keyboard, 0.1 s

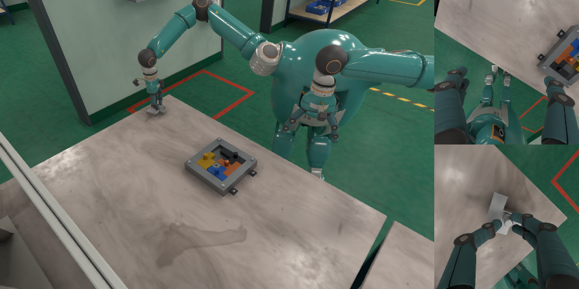R -276 717 1031, -1 99 10, 3 -10 99, 15, tips 0 -17 145, 12 15 147, -12 17 147. L 275 543 627, 0 100 0, -98 0 19, 126, tips 0 75 145, 12 -74 147, -12 -74 147. Base. Camera 763, 0 68 73, 100 1 0

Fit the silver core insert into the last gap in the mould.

R> f1 x9 thumb 0 2 0 index 0 -2 0 middle 0 -2 0
